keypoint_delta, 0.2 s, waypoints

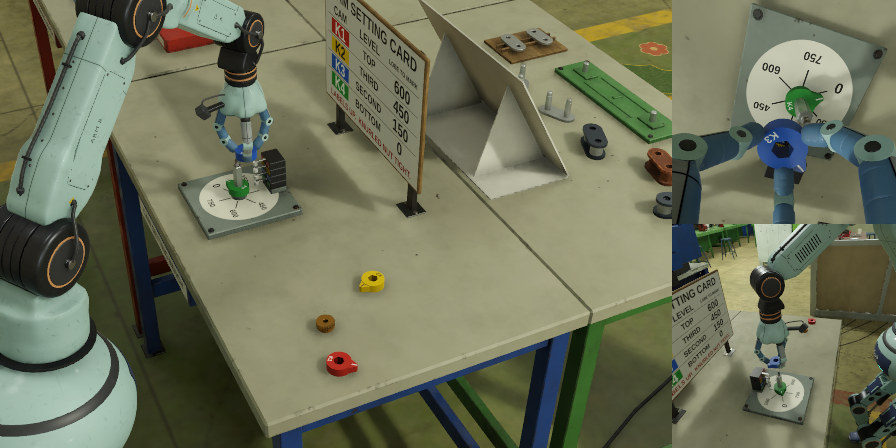R -174 1056 1606, 0 100 -1, -19 1 98, 36, tips 0 -27 146, 21 12 145, -23 13 145. Base. Camera 1194, 0 61 79, 100 0 0

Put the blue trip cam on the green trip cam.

R481501510500500515495500485t500518492i477487488m523487488 B499500500
